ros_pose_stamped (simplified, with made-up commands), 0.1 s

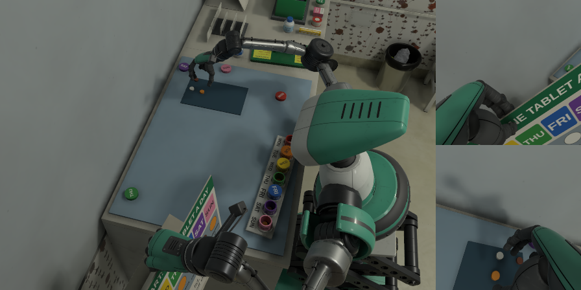R 655 -343 85, 4 16 -99, 95 -31 -1, 55, tips 15 12 124, 24 82 125, 6 82 125, -10 40 66, -21 39 60. L 496 461 365, 14 -3 -99, -97 20 -14, 0, tips 14 -39 124, 23 -53 125, 5 -53 125, -10 -43 56, -22 -42 51. Base. Camera 335 755 1172, 13 -59 -79, -97 -25 2
right_pose: {position: {x: 0.6553, y: -0.3432, z: 0.0846}, orientation: {x: -0.806, y: -0.586, z: -0.062, w: 0.054}}
right_gripper: {position: 0.0548}
right_thumb: {thumb_x: 0.0150, thumb_y: 0.0119, thumb_z: 0.1243}
right_index: {index_x: 0.0241, index_y: 0.0817, index_z: 0.1252}
right_middle: {middle_x: 0.0065, middle_y: 0.0817, middle_z: 0.1251}
right_ring: {ring_x: -0.0097, ring_y: 0.0397, ring_z: 0.0656}
right_little: {little_x: -0.0212, little_y: 0.0393, little_z: 0.0597}
left_pose: {position: {x: 0.4955, y: 0.4608, z: 0.3648}, orientation: {x: -0.631, y: 0.773, z: -0.053, w: 0.045}}
left_gripper: {position: 0.0000}
left_thumb: {thumb_x: 0.0141, thumb_y: -0.0391, thumb_z: 0.1240}
left_index: {index_x: 0.0234, index_y: -0.0534, index_z: 0.1252}
left_middle: {middle_x: 0.0055, middle_y: -0.0527, middle_z: 0.1251}
left_ring: {ring_x: -0.0100, ring_y: -0.0427, ring_z: 0.0560}
left_little: {little_x: -0.0217, little_y: -0.0419, little_z: 0.0510}
base: {forward: 0.0000, left: 0.0000, turn_left: 0.000}

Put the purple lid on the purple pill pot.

right_pose: {position: {x: 0.6770, y: -0.3665, z: 0.0841}, orientation: {x: -0.852, y: -0.517, z: -0.070, w: 0.046}}
right_gripper: {position: 0.0551}
right_thumb: {thumb_x: 0.0151, thumb_y: 0.0117, thumb_z: 0.1243}
right_index: {index_x: 0.0241, index_y: 0.0819, index_z: 0.1252}
right_middle: {middle_x: 0.0065, middle_y: 0.0819, middle_z: 0.1252}
right_little: {little_x: -0.0210, little_y: 0.0394, little_z: 0.0597}
left_pose: {position: {x: 0.4952, y: 0.4606, z: 0.3659}, orientation: {x: -0.630, y: 0.773, z: -0.053, w: 0.045}}
left_thumb: {thumb_x: 0.0137, thumb_y: -0.0500, thumb_z: 0.1201}
left_index: {index_x: 0.0228, index_y: -0.0477, index_z: 0.1232}
left_middle: {middle_x: 0.0057, middle_y: -0.0466, middle_z: 0.1225}
left_ring: {ring_x: -0.0104, ring_y: -0.0422, ring_z: 0.0558}
left_little: {little_x: -0.0212, little_y: -0.0419, little_z: 0.0509}
